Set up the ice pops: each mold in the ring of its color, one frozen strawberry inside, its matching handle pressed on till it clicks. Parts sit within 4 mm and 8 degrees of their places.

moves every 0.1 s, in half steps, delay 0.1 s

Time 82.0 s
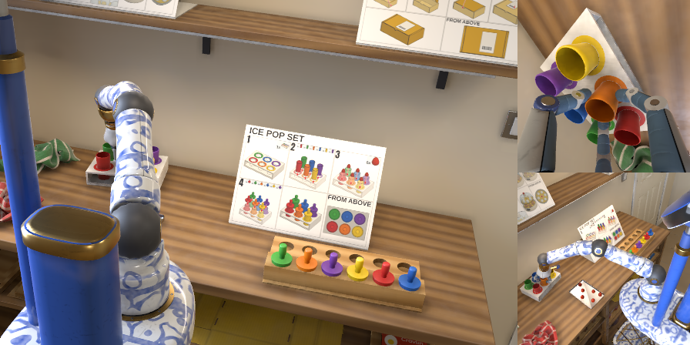C529 R411718649511594532409522465041t500471645i523514646m475514646e437636558

hold
hold
R502500501
hold
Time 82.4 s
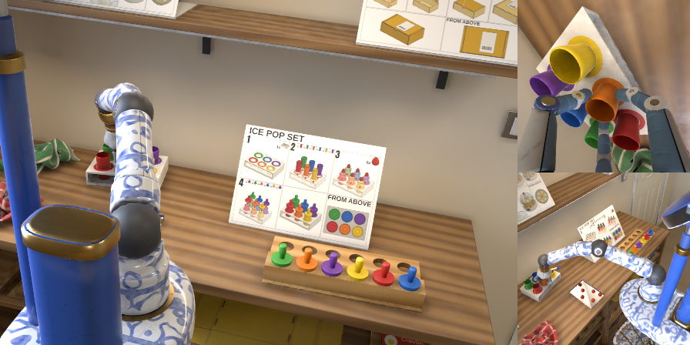C529 R411719649511594532409522465041t500472645i524514646m475515646e437636558

Rt500504499i493496498m507496498
Rt500499500i500499500m501500500
R501502498i501500500m499500500
Rt500498500i501501500m499501500
Rt500498500i502501500m499501500
Rt500497500i503501500m498501500
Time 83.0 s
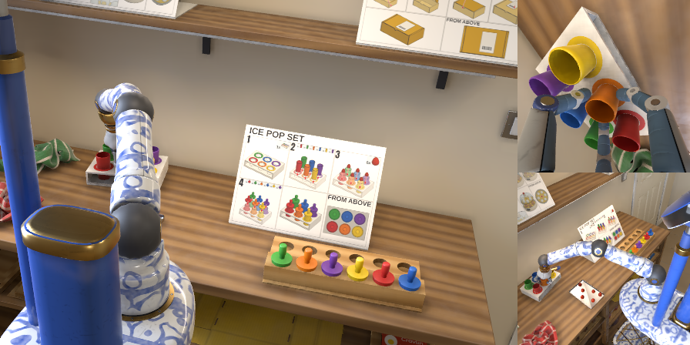C529 R411719648511594532409522465046t500469646i526516647m473516647e437636558

Rt500499500m498501500
hold
R500486500t500499500i503502500
R500462500m499501500
R502452492t500498501i502501500
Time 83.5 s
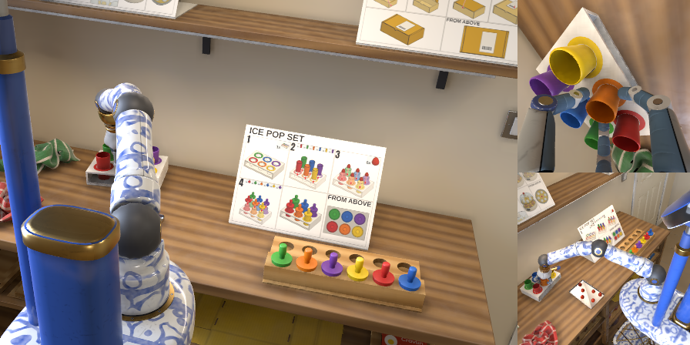C529 R411717648511594532409522465051t500467646i529517647m471517647e437634557

R501460479500502500500t500498501m499500500
R503474457499508502500m499500500
R508488428496518505500
R510498409492524507500
